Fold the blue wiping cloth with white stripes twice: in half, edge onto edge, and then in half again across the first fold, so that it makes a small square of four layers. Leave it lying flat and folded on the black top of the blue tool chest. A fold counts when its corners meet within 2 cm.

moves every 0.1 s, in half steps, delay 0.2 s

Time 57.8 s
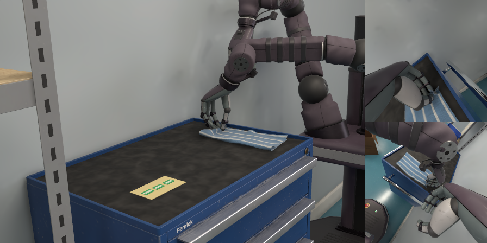C515 R557564647522594526440534427026t515521640i521562640m504563640r487563636l473566621e611513728 L527604610504600497577495436000t514468641i522451642m503454642r487453636l473455620e635547594

L515462489513500516500t502486497i499504497m500502498
L519450487519500521500t502484496i499506497m500504498
L525442480522500527500
L534440476526500531500
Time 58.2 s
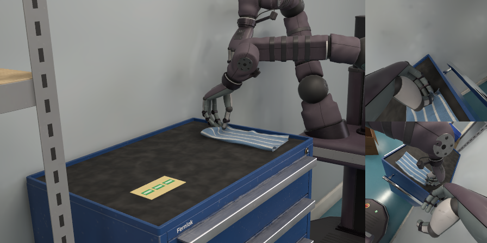C515 R557564647522594526440534427026t515521640i521562640m504563640r487563636l473566621e611513728 L527602610501600499577499436000t514469640i521453641m504455641r487458636l473455620e638545591

L543440468527500533500
L547442464527500533500
L554448459528500535500
L556456456530500533500
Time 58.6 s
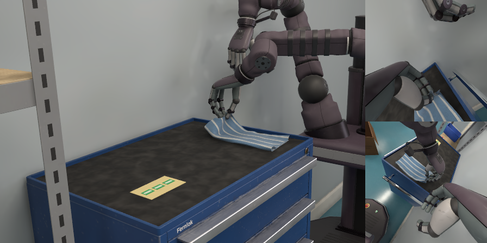C515 R557564647522594526440534427026t515521640i521562640m504563640r487563636l473566621e611513728 L531591607482597514575523438000t514467640i521452641m504455641r487458636l473455620e651541580

L557468454528500532500
L553476456525500529500
L547484464522502524500m500505498
L537490472517502520500
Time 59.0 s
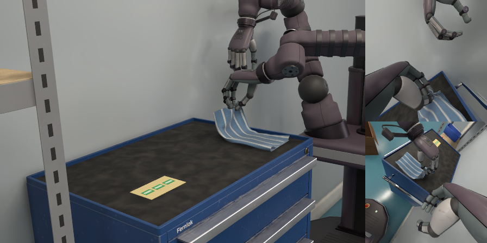C515 R557564647522594526440534427026t515521640i521562640m504563640r487563636l473566621e611513728 L539583600463588529568547444000t514466640i521452642m504455641r487458636l473455620e667543567

L526496482
Lt502486496
L506498500502500501500
hold
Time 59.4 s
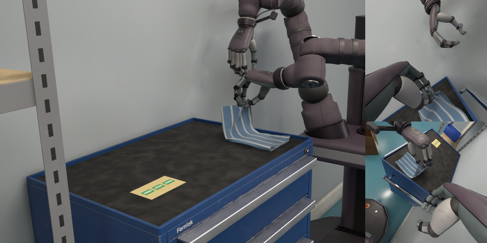C515 R557564647522594526440534427026t515521640i521562640m504563640r487563636l473566621e611513728 L545580595453579538561561449000t514466640i521452642m503455641r487458636l473455620e677550558

hold
hold
L519500487
L537502472
L559510456
